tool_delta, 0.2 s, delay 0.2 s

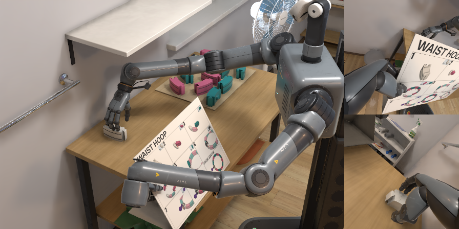R -236 1134 1591, -2 100 0, -52 -1 -86, 61, tips 17 9 123, 27 84 125, 6 88 128, -16 84 121. L -71 1057 1109, 67 50 55, 74 -51 -44, 0, tips 17 -39 124, 24 -52 125, 6 -53 124, -13 -53 121. Camera 1205, -1 57 82, 100 2 0

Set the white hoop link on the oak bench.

R488515498500482492498t500500500i500499500m500496497r500500500 L500501500500500500500t507466482i498522490m500506497r500507497
